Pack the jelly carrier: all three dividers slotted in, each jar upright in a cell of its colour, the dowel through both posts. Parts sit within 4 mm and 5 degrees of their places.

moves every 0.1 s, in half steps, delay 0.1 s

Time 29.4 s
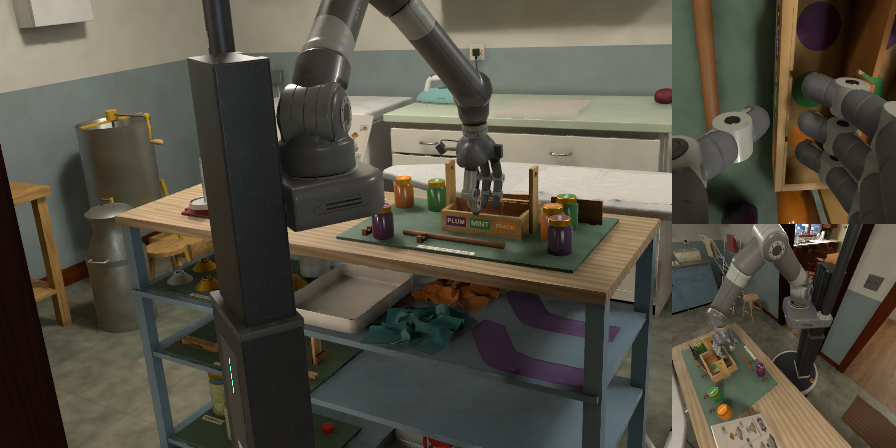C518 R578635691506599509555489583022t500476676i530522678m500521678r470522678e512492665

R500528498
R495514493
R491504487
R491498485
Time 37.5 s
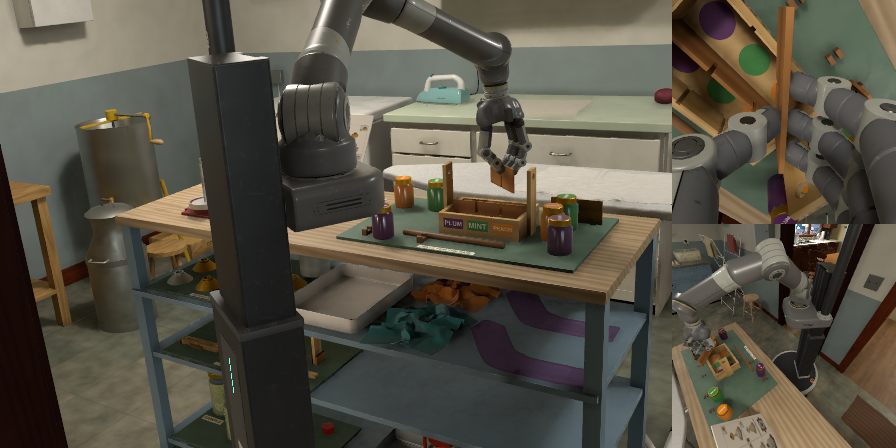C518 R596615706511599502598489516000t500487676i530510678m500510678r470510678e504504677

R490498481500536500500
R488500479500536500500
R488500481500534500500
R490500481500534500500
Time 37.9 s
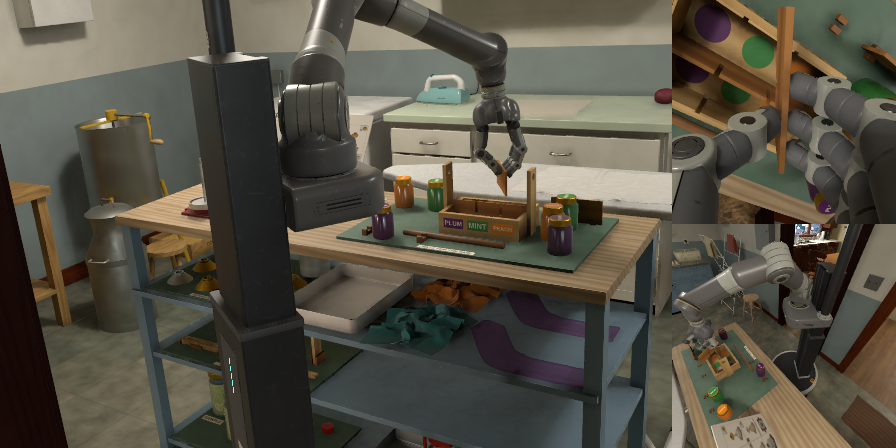C518 R594615702511599499599489488000t500487676i530510678m500510678r470510678e499506679

R490500481500536502500
R490500479500536502500
R490502479500536500500e481516512
R490506481500534500500
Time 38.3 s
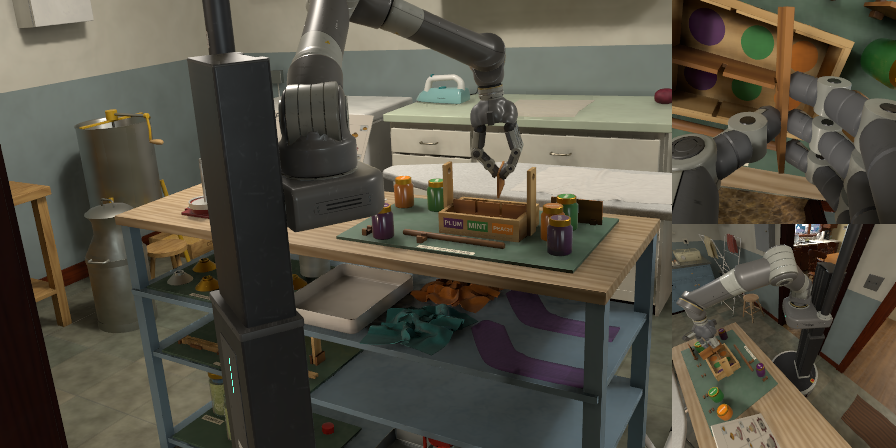C518 R592615697510599496592490462000t500487676i530510678m500510678r470510678e496508680

R491512485498528500500
R495522489498518500500
R496526496500510500500
R498516498
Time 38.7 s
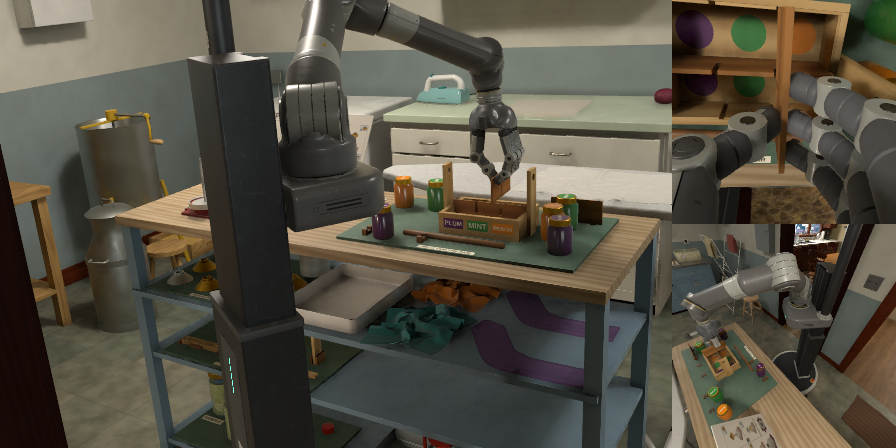C518 R590618695509599494584489446000t500487676i530510678m500510678r470510678e494511682

R500506498
hold
Rr500489496
hold
R500502502
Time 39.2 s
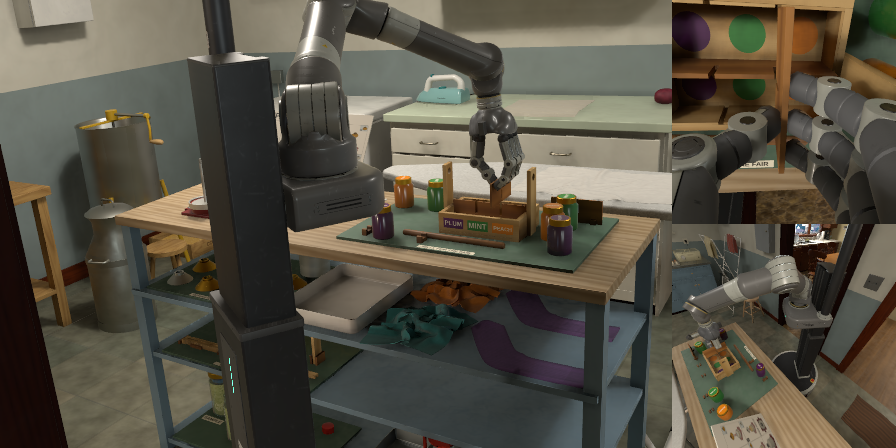C518 R590620694509599494583489445000t500487676i530510678m500510678r470510678e495512683

R500506502
R500512500
R502516500
R500518498
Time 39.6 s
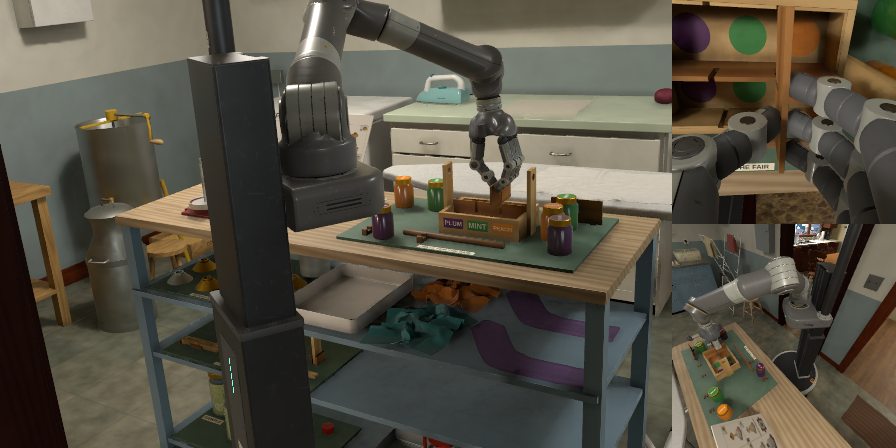C518 R590622695509599494583489445000t500487676i530510678m500510678r470510678e495513683

R500516500
R500514500
R500512500
R500512498
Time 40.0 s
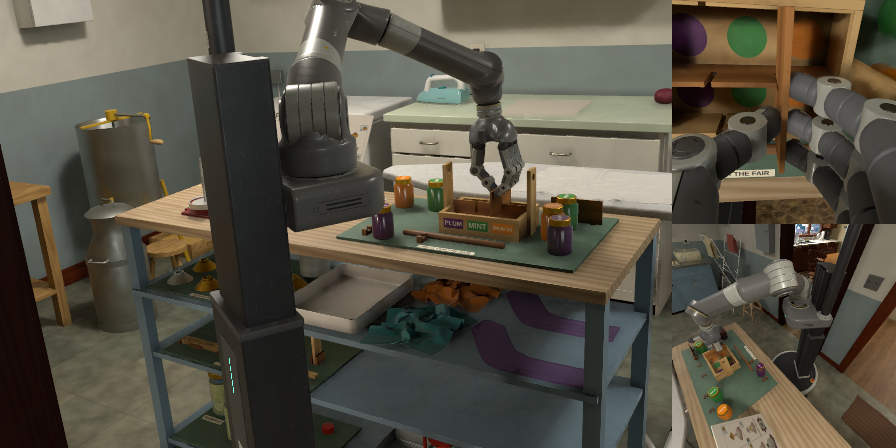C518 R590626695509599494583490445000t500487676i530510678m500510678r470510678e496515684

R500510498
hold
hold
R500500500
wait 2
R500506500
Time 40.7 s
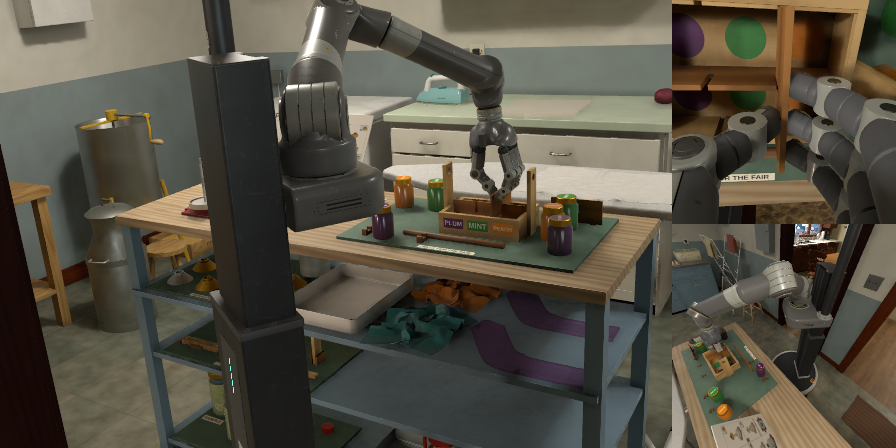C518 R590628695509599494583489445000t500487676i530510678m500510678r470510678e496516684

R500514500
R500522500
R500524500
R500528500
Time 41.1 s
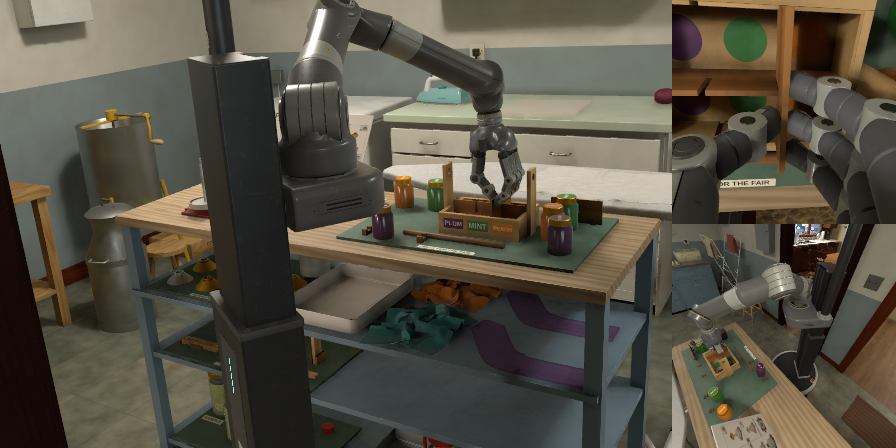C518 R590631695509599494583490445000t500487676i530510678m500510678r470510678e497517685

R500530500e503522508
R500524500e501518508
R500516500e502510504
Re502502500
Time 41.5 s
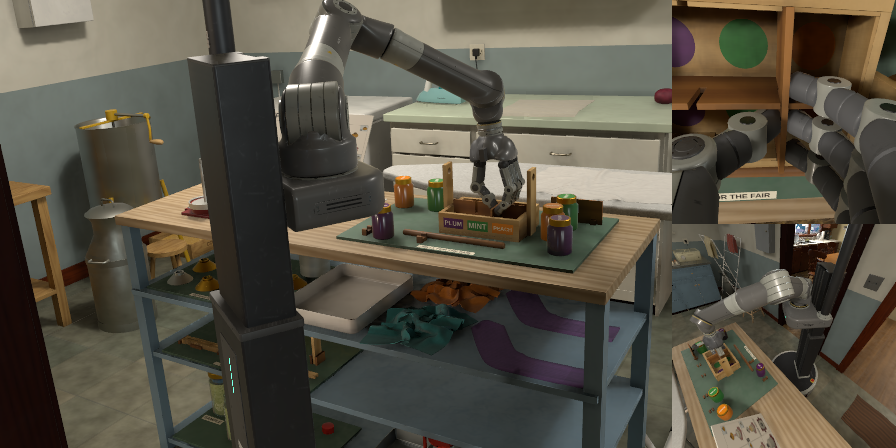C518 R590637695509599494583489445000t500487676i530510678m500510678r470510678e498522687

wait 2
Rt500516493i500492497m500492497r500492497
Rt500505498i500497499m500497499r500497499
Rt500499500i500501500m500501500r500501500
Rt500498500i500502500m500502500r500502500
Rt500497500i500503500m500503500r500503500
Rt500496500i500504500m500504500r500504500
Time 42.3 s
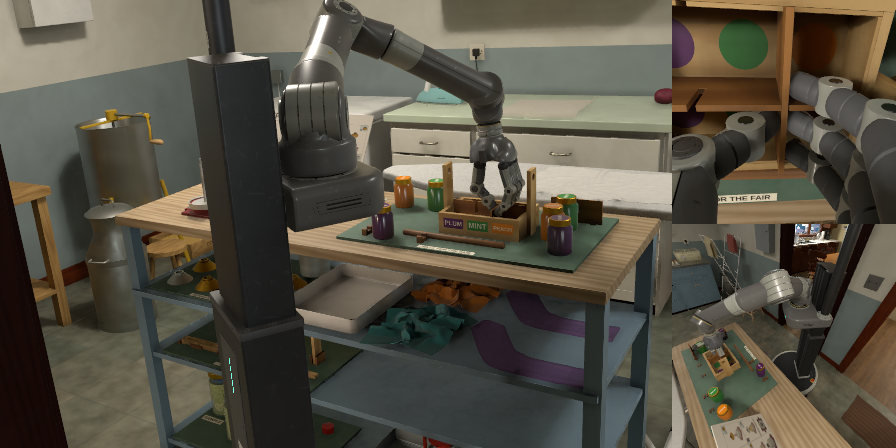C518 R590637695509599494583489445004t500485676i530512678m500512678r470512678e498521687

Rt500495500i500505500m500505500r500505500
Rt500497500
hold
hold
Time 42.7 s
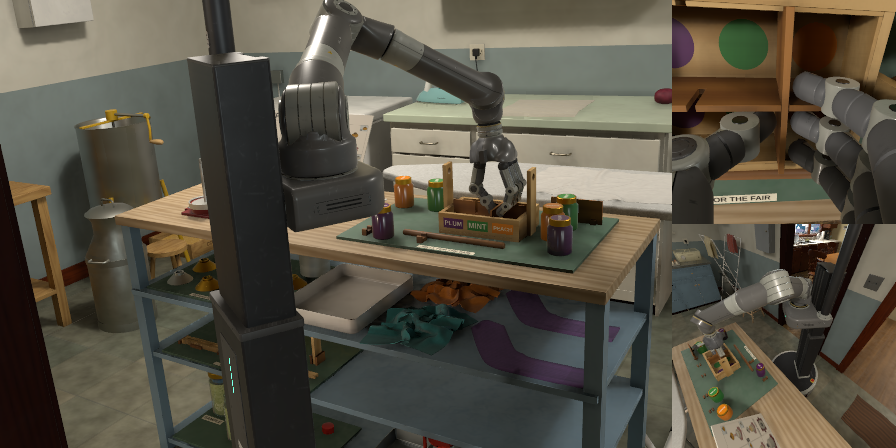C518 R590637695509599494583489445013t500481676i530517678m500517678r470517678e498521687

hold
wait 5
R500482498
R500462498
R500446500
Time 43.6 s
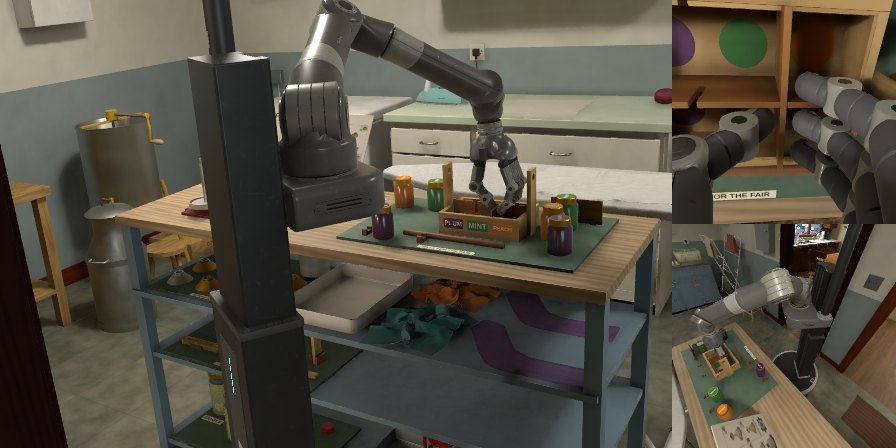C518 R590635695509599494583489445013t500481676i530517678m500517678r470517678e498521686

R500440502e487470489
R500434500e487470489
R500430500e489466485
R510422499500492500500e498460478
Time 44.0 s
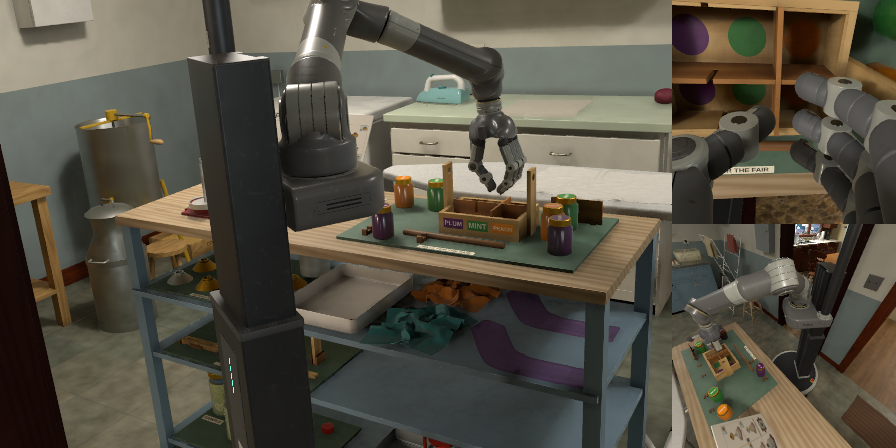C518 R590619695509599495583489445013t500481676i530517678m500517678r470517678e495511683

R522420500500484500500e511460475
R532446499500476502500e526472481
R536480498500474502500e535486488
R532498499500478500500
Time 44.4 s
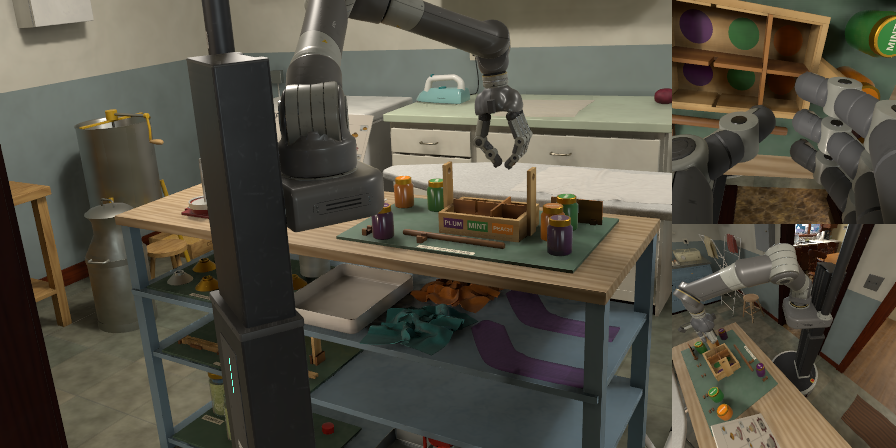C518 R596607695509599496591490459013t500481676i530517678m500517678r470517678e499505678

R522500500500484500500
hold
R502500500
hold
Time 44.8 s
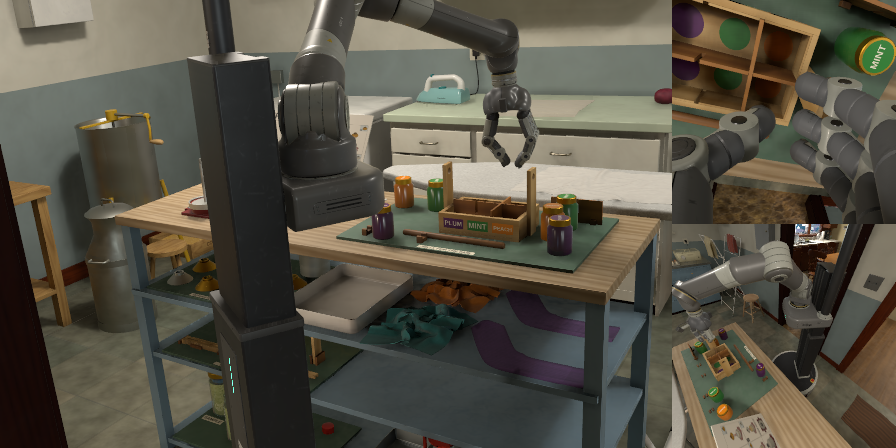C518 R599607695509600497593490466013t500481676i530517678m500517678r470517678e502505678

hold
Rt500499500i500501500r500501500
Rt500489503i500516504m500510503r500516504
Rt500466508i500553505m500534507r500552505
Rt500447505i500584493m500558504r500584493
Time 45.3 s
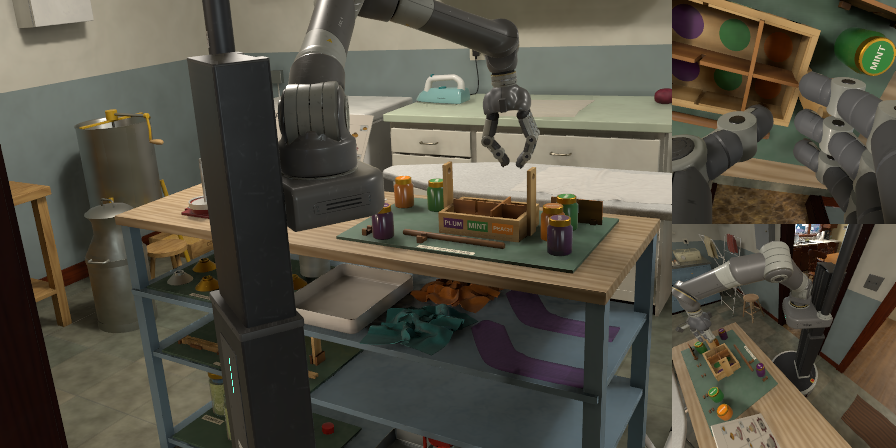C518 R599607695510599497593490465023t500476678i530525681m500522680r470525681e502505678

Rt500439498i500586477m500562497r500586477
Ri500558475m500543493r500558475
Rt500474493r500528482
Rt500486495i500512491r500513490
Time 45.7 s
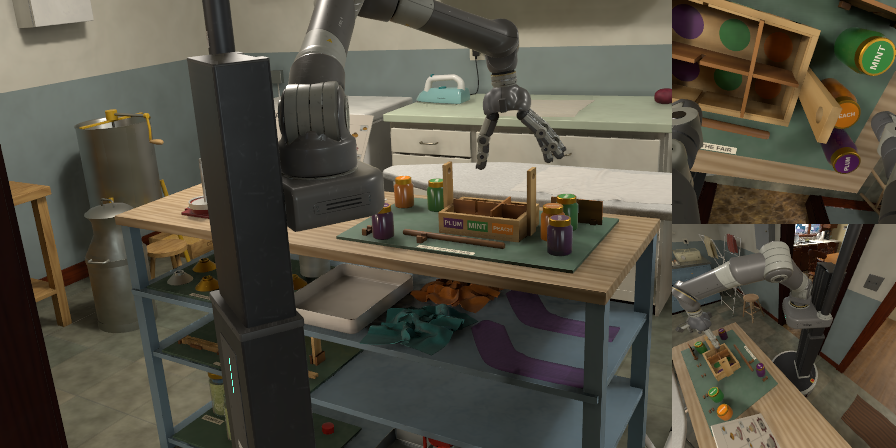C518 R599607695510599497593490465150t500415679i530619662m500588679r470619662e502505678

Ri500506495
R502498500t500500498m500497499
R504486498500496500500t500510499m500489499
R508474499500492500500
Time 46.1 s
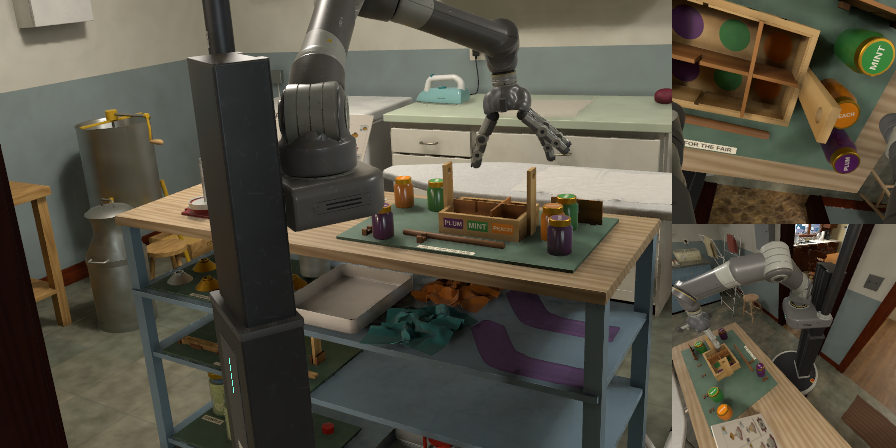C518 R600607695510599497593490466153t500410677i530624657m500587679r470624657e502505678

R520474498500486500500t500510499m500489500
R530484499500478500500t500508499m500488500
R540494500500472500500t500508499m500488500
R542498500500470500500t500507500m500489500
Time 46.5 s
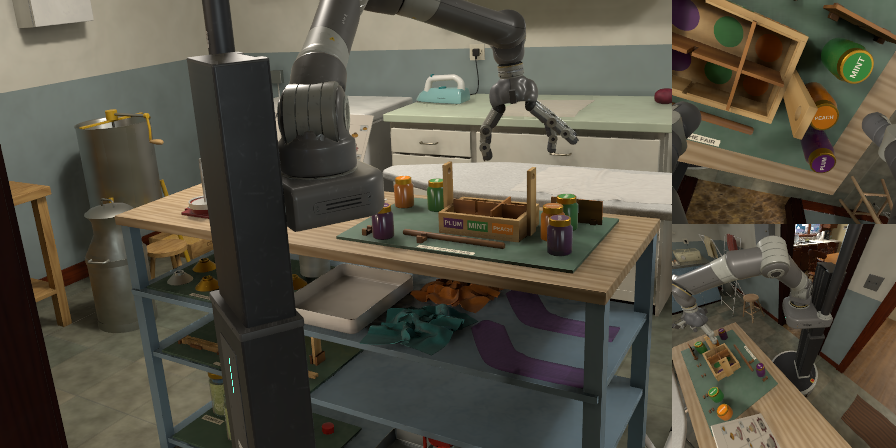C518 R606602695510599498598490482123t500424676i530625657m500570678r470624657e508502674

R542498498500470500500t500507500m500488500
R542500498500468498500t500507500m500488500
R542500498500468498500t500508500m500488500
R542500498500470500500t500509500m500488500
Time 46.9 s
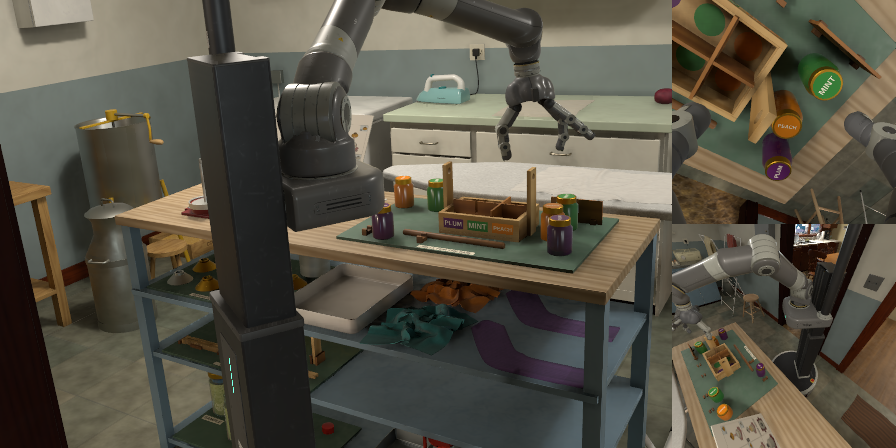C518 R615602695510599500599490506101t500432676i530625657m500556678r470624657e517503671

R542500498500470500500t500509500m500488500
R542500500502470500500t500509500m500488500e537512488
R542498500502470498500t500509500m500488500
R542500498500468498500t500510500m500488500
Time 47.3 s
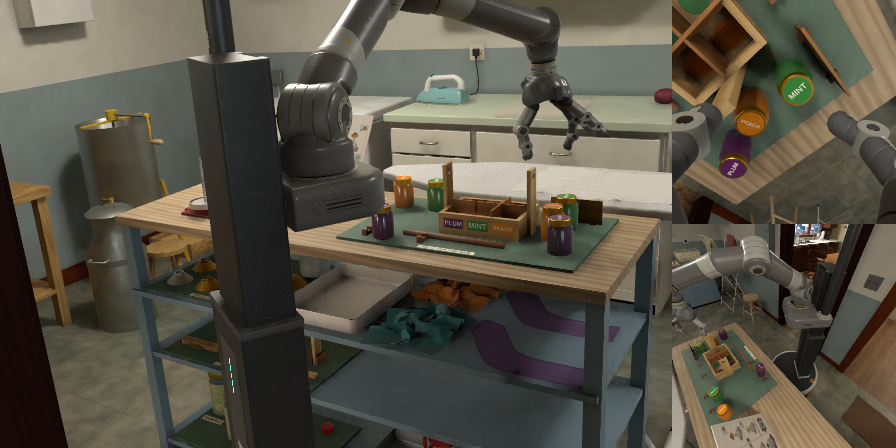C518 R625602695510599503595490529078t500441676i530625657m500542678r470624657e526505668

R542500498500468500500t500510500m500488500
R542500498500470500500t500510500m500488500
R542500500502470498500t500511500m500488500
R542500500502470498500t500512500m500488500
